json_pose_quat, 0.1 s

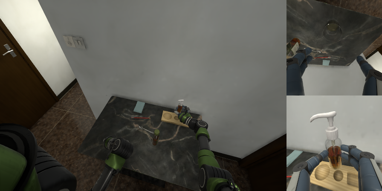R 780 -93 178, 91 27 -30, 28 -96 -1, 30, tips 0 -23 144, 12 24 146, -12 24 146. L 382 266 210, 44 12 -89, -12 99 8, 114, tips 0 66 145, 12 -65 147, -12 -65 147. Base. Camera 111 22 965, 66 19 -72, 27 -96 0
{"right": {"position": [0.780, -0.093, 0.178], "rotation": [0.088, -0.799, -0.110, -0.584], "gripper": 0.030, "thumb": [0.000, -0.023, 0.144], "index": [0.012, 0.024, 0.146], "middle": [-0.012, 0.024, 0.146]}, "left": {"position": [0.382, 0.266, 0.210], "rotation": [0.228, -0.048, 0.971, 0.053], "gripper": 0.114, "thumb": [0.000, 0.066, 0.145], "index": [0.012, -0.065, 0.147], "middle": [-0.012, -0.065, 0.147]}, "base": [0.000, 0.000, 0.000]}

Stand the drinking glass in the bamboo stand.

{"right": {"position": [0.781, -0.093, 0.152], "rotation": [0.088, -0.799, -0.111, -0.584], "gripper": 0.015, "thumb": [0.000, 0.008, 0.129], "index": [0.012, -0.003, 0.135], "middle": [-0.012, -0.003, 0.136]}, "left": {"position": [0.382, 0.266, 0.184], "thumb": [0.000, 0.067, 0.145]}}
